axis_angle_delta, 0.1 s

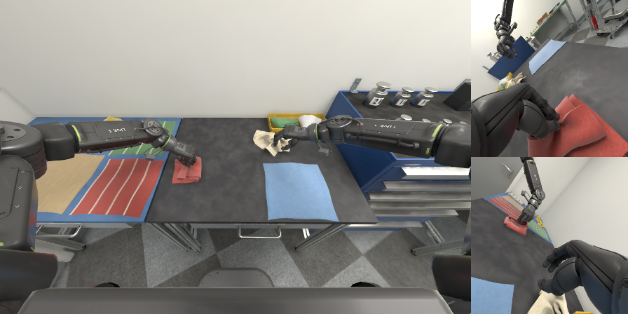R 559 -175 931, 15 34 -93, 40 84 37, 20, tips 13 23 105, 20 56 106, 5 55 105, -8 34 55, -18 33 50. L 525 187 852, 1 -4 -100, 2 100 -4, 0, tips 12 -25 104, 19 -35 103, 5 -36 104, -8 -35 47, -18 -35 42. Base. Head 0 50. Camera 131 0 1376, 64 0 -77, 0 -100 0

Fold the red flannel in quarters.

right position: 0.0 0.0 0.0; gripper: 2.0; thumb: 0.0 0.0 0.0; index: 0.0 0.0 0.0; middle: 0.0 0.0 0.0; ring: 0.0 0.0 0.0; little: 0.1 0.0 -0.1
left position: 0.0 0.2 0.5; rotation: -1.00 0.05 0.03 1.3; thumb: 0.3 -2.4 -0.9; index: -0.3 0.4 -0.2; middle: -0.1 0.7 -0.5; ring: 0.0 0.1 0.1; little: 0.1 0.1 0.1
base: 0.0 0.0 0.0
head: 0.1 0.0
